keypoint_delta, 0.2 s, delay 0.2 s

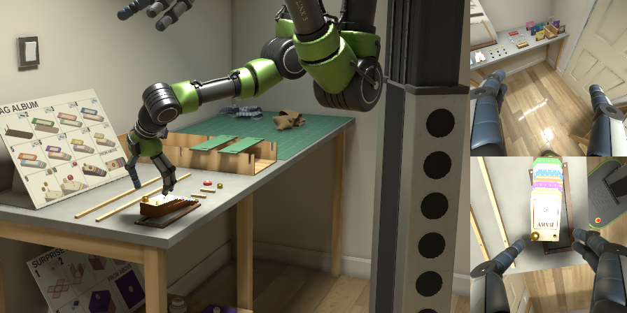R -210 458 1571, 11 98 17, 88 -1 -48, 75, tips 0 -46 146, 12 46 147, -12 45 147. L -141 24 1007, -73 57 -38, -47 -1 88, 126, tips 0 75 145, 12 -74 147, -12 -74 147. Base. Camera 547, 0 24 97, 100 0 0

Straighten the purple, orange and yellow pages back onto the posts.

R507517524532484549529485527t500499500i500501500m500501500 L500500500 B500500500
